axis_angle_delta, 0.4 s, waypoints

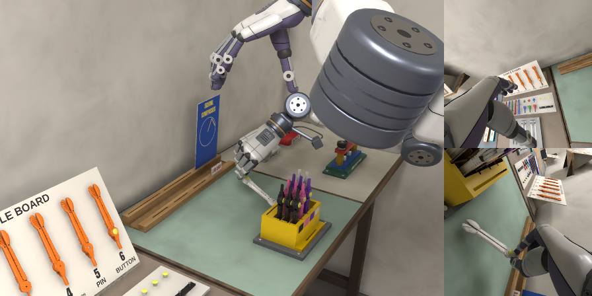R 581 -384 75, 47 -20 -86, 40 92 1, 0, tips 15 38 124, 16 58 126, 7 44 64, -10 41 57, -22 41 52. L 523 19 432, 0 0 -100, -100 0 0, 96, tips 15 12 123, 21 -106 124, 4 -106 125, -13 -107 122, -28 -104 102. Base. Camera 444 787 643, 15 -91 -39, -98 -18 4

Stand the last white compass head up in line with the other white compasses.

right position: -7.5 1.6 5.9; rotation: -0.35 -0.93 -0.05 19.4; gripper: 0.1; thumb: 0.1 0.7 -0.2; index: 0.2 -0.9 -0.3; middle: 0.0 0.0 -0.1; ring: 0.0 0.1 -0.1; little: 0.0 0.1 -0.1
left position: 0.0 0.0 0.0; rotation: 0.64 -0.70 0.31 0.1
base: 0.0 0.0 0.0
